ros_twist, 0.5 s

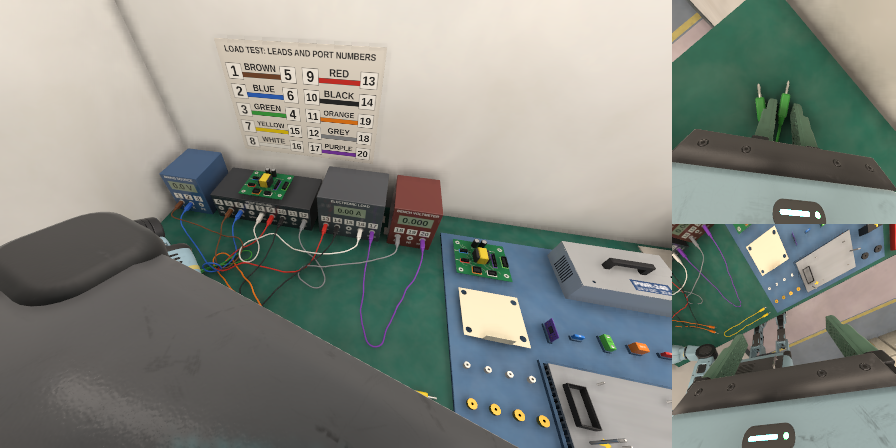R 377 -210 494, 0 0 -100, 0 -100 0, 110. L 161 642 18, -38 34 -86, 65 76 1, 21. Base. Head 28 47. Camera 117 37 616, 60 31 -73, 46 -89 0

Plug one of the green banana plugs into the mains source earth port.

right_twist: {linear: {x: 0.000, y: 0.000, z: 0.000}, angular: {x: 0.00, y: 0.00, z: 0.00}}
right_gripper: {position: 0.110}
left_twist: {linear: {x: 0.001, y: 0.000, z: -0.012}, angular: {x: 0.00, y: 0.00, z: 0.00}}
left_gripper: {position: 0.006}
cmd_vel: {linear: {x: 0.000, y: 0.000}, angular: {z: 0.000}}
head: {pan: 0.00, tilt: 0.00}
